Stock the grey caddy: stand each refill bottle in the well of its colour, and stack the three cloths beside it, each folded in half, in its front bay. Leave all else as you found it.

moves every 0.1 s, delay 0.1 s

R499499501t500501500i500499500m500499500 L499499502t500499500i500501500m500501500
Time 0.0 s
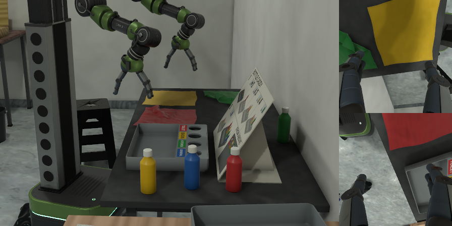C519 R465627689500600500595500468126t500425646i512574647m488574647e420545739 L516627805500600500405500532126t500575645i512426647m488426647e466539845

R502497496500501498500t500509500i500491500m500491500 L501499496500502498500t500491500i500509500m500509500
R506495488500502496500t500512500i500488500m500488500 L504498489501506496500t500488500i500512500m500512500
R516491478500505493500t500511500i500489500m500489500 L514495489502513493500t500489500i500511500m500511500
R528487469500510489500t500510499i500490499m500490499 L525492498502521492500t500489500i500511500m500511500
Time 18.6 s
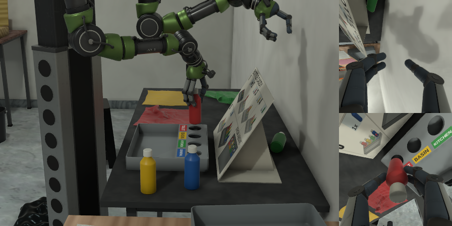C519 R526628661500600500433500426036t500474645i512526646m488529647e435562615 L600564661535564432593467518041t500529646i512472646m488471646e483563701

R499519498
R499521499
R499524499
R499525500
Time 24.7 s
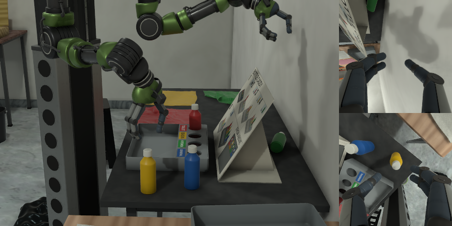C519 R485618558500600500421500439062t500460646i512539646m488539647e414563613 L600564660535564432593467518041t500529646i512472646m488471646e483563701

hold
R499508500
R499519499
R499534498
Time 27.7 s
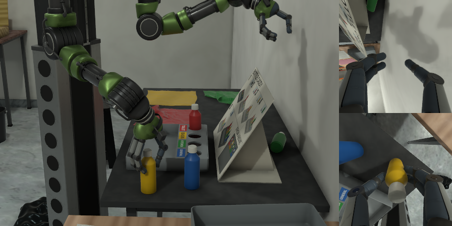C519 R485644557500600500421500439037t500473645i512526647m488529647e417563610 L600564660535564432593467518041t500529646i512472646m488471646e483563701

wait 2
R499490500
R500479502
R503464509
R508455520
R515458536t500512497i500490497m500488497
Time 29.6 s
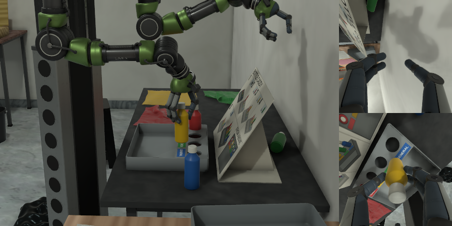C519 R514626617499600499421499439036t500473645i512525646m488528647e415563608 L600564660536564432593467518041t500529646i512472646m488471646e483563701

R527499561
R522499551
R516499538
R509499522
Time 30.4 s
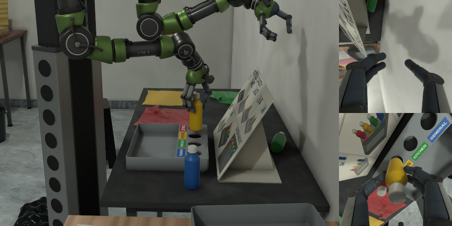C519 R525626641500600500421499439036t500473645i512525646m488528647e427563610 L600564661535564432593467518041t500529646i512472646m488471646e483563701

hold
hold
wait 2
R497504499
R496510499
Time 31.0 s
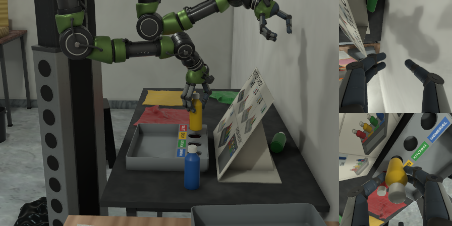C519 R525626641500600500421500439036t500473645i512525646m488528647e427563610 L600564661535564432593467518041t500529646i512472646m488471646e483563701

R496515499
R497517500
R499519500
R499521500
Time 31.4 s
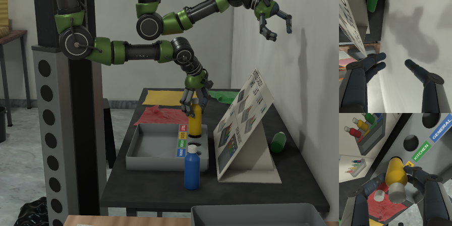C519 R524632640500600500421499439036t500473645i512525646m488528647e427563610 L600564661535564432593467518041t500529646i512472646m488471646e483563701

R499523500
R499524500
R498521500
R499515500
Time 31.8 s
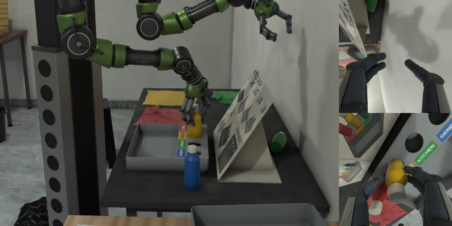C519 R524640640499600500421499439036t500473645i512525646m488528647e429563611 L600564661535564432593467518041t500529646i512472646m488471646e483563701

R499508500
hold
hold
hold
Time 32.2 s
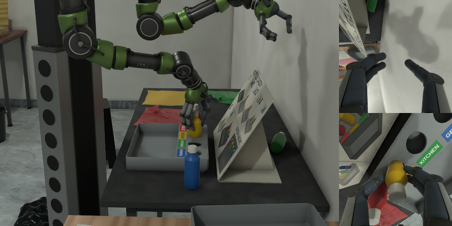C519 R524642640500600500421500439037t500473645i512525646m488528647e430562611 L600564660535564432593467518041t500529646i512472646m488471646e483563701

Rt500507498i500494498m500493498
Rt500501500i500500501m500499500
Rt500499500i500501500m500501500
Rt500497500i500502500m500502500
Rt500496500i500503500m500503500
Rt500492500i500509500m500508500
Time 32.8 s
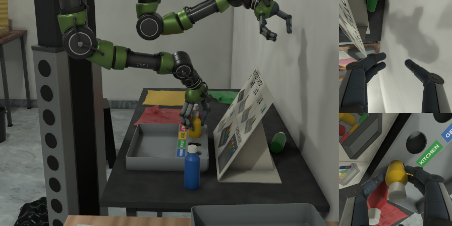C519 R524642640500600500421500439043t500470645i512528646m488531647e430562611 L600564660535564432593467518041t500529646i512472646m488471646e483563701

Rt500491501i500513500m500509500
Ri500510500m500506500
Rt500496500i500505500
Rt500498500i500501500
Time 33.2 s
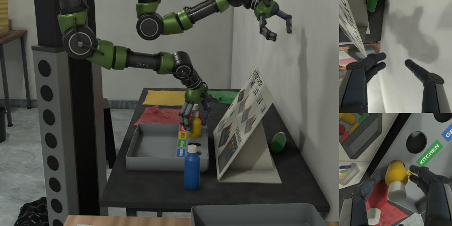C519 R524642641500600500421500439061t500460646i512539647m488538647e430562611 L600564661535564432593467518041t500529646i512472646m488471646e483563701

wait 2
R499495500
R499487500
R499473500
R499457499
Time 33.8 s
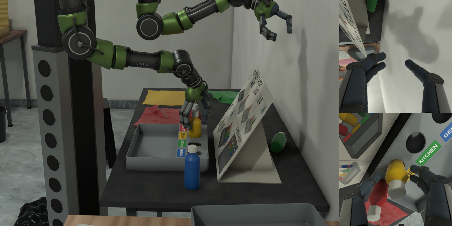C519 R525637641500600500421500439061t500460646i512539647m488538647e429563611 L600564661535564432593467518041t500529646i512472646m488471646e483563701

R500447492500501500500
R502445479500502500500
R504450465500504500500
R506457453500505500500
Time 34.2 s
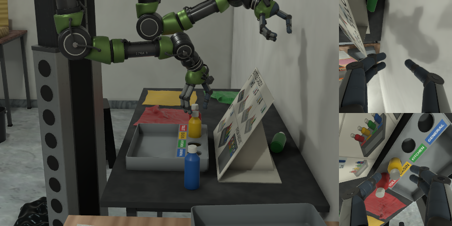C519 R525622635500600500420500440061t500460646i512539647m488538647e426563609 L600564661535564432593467518041t500529646i512472646m488471646e483563701

R507462446500506500500
R508464443500506500500
R509464443499507500500
R509464443499507500500
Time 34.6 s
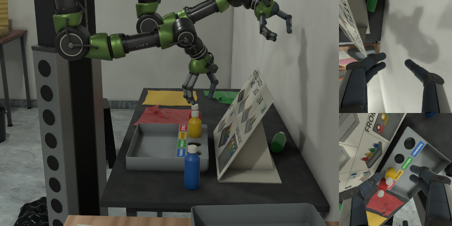C519 R528609617500600501416501446061t500460646i512539647m488539647e427563608 L600564660535564432593467518041t500529646i512472646m488471646e483563701

R509464443499507501500
R508465443500506501500
R508465443500506500500
R508465443500506500500
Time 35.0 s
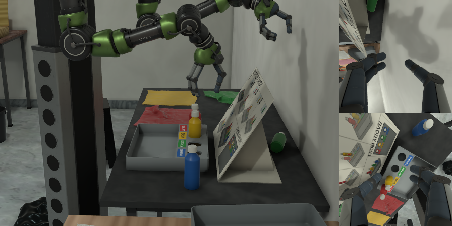C519 R530598598500600501412500453061t500460646i512539647m488539647e432562605 L600564661535564432593467518041t500529646i512472646m488471646e483563701

R508464443499506500500
R508464443499506500500
R508464443499507500500
R508464443500507500500
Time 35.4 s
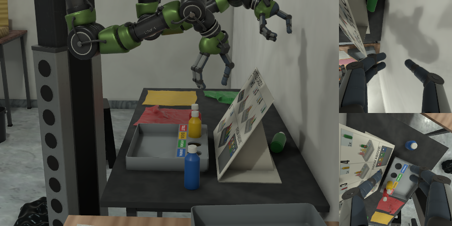C519 R533586578500600500409500459061t500460646i512539647m488539647e441560600 L600564660535564432593467518041t500529646i512472646m488471646e483563701

R508465443500507500500
R508465443500506500500
R508465443499506500500
R508464443499506500500
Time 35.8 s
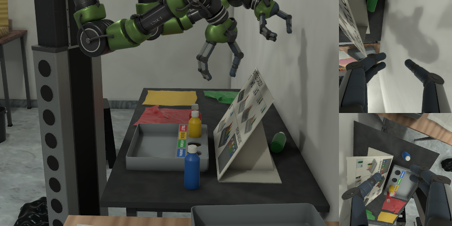C519 R536574559500600501406500466061t500460646i512539647m488539647e451556590 L600564660535564432593467518041t500529646i512472646m488471646e483563701

R508464443499506500500
R508464443500507500500
R508464443500507500500
R508464443500507500500
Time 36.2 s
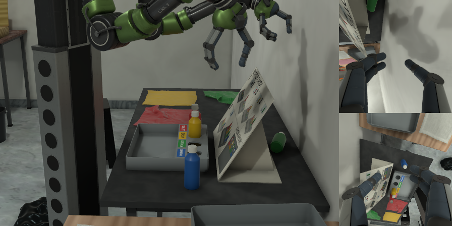C519 R539562540500600501403500474061t500460646i512539647m488539647e460548579 L600564660535564432593467518041t500529646i512472646m488471646e483563701

R508464444499506500500
R508464444499506500500
R508464445499506500500
R508465446500506500500
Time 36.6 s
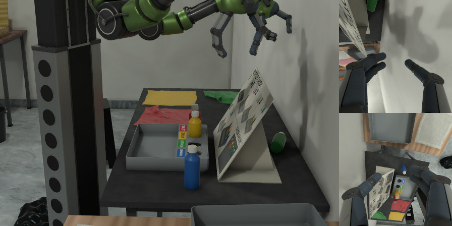C519 R542549518500600501402500482061t500460646i512539647m488538647e467538566 L600564660535564432593467518041t500529646i512472646m488471646e482563701

R507469453500505499500
R505475463499504499500
R502484476499503499500
R501491488
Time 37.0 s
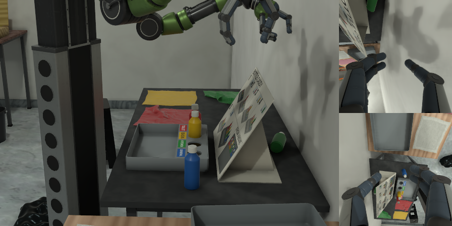C519 R543542507500600500401500486061t500460646i512539647m488539647e471528557 L600564660535564432593467518041t500529646i512472646m488471646e482563701

hold
hold
hold
hold
hold
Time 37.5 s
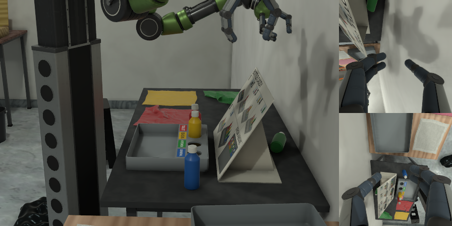C519 R543541505500600500401500487061t500460646i512539647m488539647e471527556 L600564660535564432593467518041t500529646i512472646m488471646e482563701

hold
R498499502
hold
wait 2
R499499501
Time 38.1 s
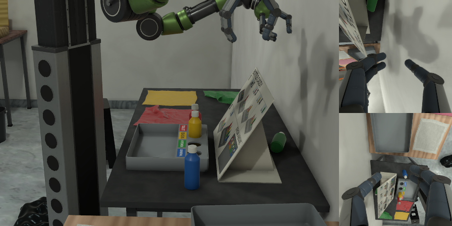C519 R543541506500600500401500487061t500460646i512539647m488539647e471527556 L600564660535564432593467518041t500529646i512472646m488471646e482563701

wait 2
B499502499
R499499501 B494509496
B488519492
L499499504500500500500 B481529487
B475538484
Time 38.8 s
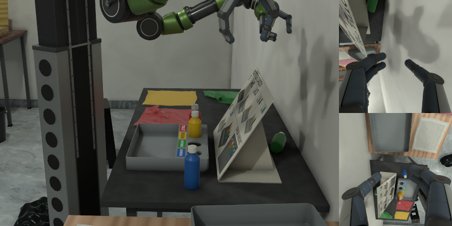C519 R540542510500600501401501489061t500460646i512539647m488538647e469528564 L600564663534565432593467515041t500529646i512472646m488471646e483563708

B470546481
B467552478
B465556476
B464557475
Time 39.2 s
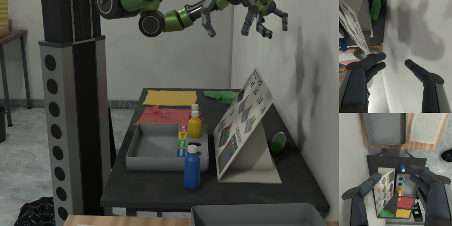C519 R530541531501600500400501495061t500460646i512539647m488539647e463528586 L599564680530565430594467510041t500529646i512472646m488471646e486563730

B464557475
B465555475
B467552477
B471547480
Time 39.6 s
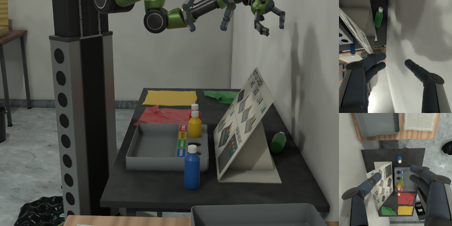C519 R522541548500600500400500501061t500460646i512539647m488539647e457527612 L600564693525565428594467504041t500529646i512472646m488471646e491563753

B475539483
B480531487
B486521491
B493511495
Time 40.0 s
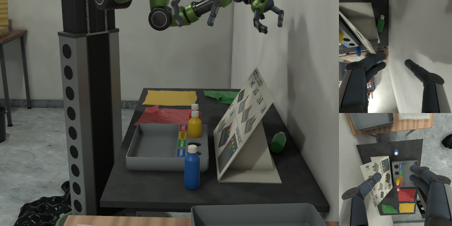C519 R517541565500600500400500506061t500460646i512539647m488539647e455527627 L602564705522564427595467499041t500529646i512472646m488471646e495563767

hold
hold
hold
hold
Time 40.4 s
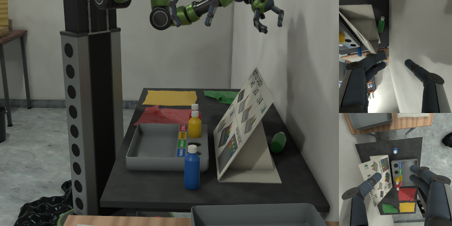C519 R516542563500600500400500506061t500460646i512539647m488539647e455527627 L602564703521565427595467499041t500529646i512472646m488471646e495563767

hold
hold
hold
hold
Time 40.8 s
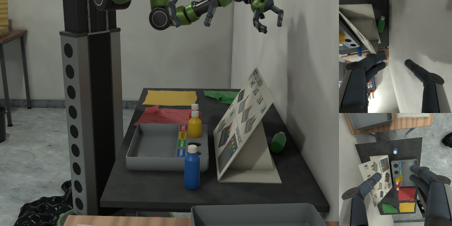C519 R516541564500600500400500506061t500460646i512539647m488539647e455528628 L602564704521565427595467499041t500529646i512472646m488471646e494563767

hold
hold
hold
hold
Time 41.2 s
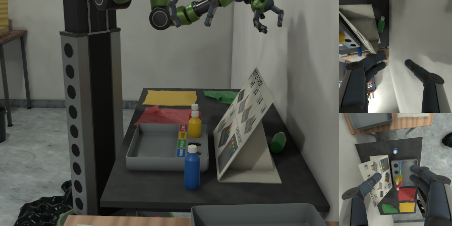C519 R516541564500600500400500506061t500460646i512539647m488538647e455527628 L602564704521565427595467499041t500529646i512472646m488471646e495563767

hold
R499500502 L499500502
R499503501e501502499 L499503501e502504499
R499508500e501507499 L499508500e502509499
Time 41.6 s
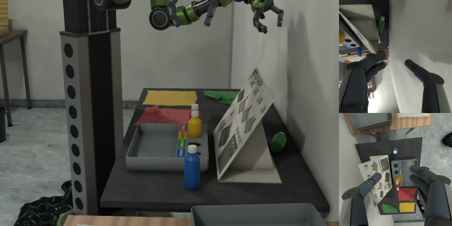C519 R516541564500600500400500506061t500460646i512539647m488539647e455528628 L602564704521565427594467499041t500529646i512472646m488471646e494563767

R499513500e501513499 L499514500e502515499
R499518501e501518499 L500518500e502519499
R499523501e501522500 L500523501e502523500
R499527502e500525500 L499527501e501525500
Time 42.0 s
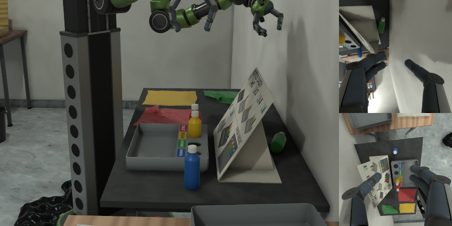C519 R516546564500600500400500506061t500460646i512539647m488538647e455533628 L602569704521565427595467499041t500529646i512472646m488471646e495569767

R499531501e500527501 L499532502e499526500
R499529501e500527500 L499530501e500526500
R499529501e500526500 L499529501e501527500
R499527501e501526500 L499526501e502527500
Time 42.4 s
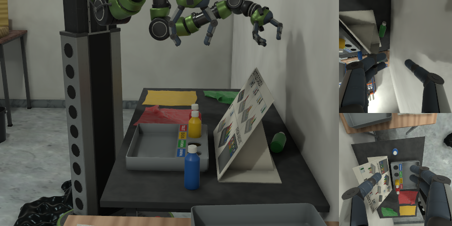C519 R516558564500600500400500506061t500460646i512539647m488539647e454543628 L602580704521565427594467499041t500529646i512472646m488471646e494578767

R499527501e501526500 L499526501e502527500
R499526501e501526499 L499526501e502527500
R499525501e501525499 L499525501e502527499
R499525501e501525499 L499526501e502527500
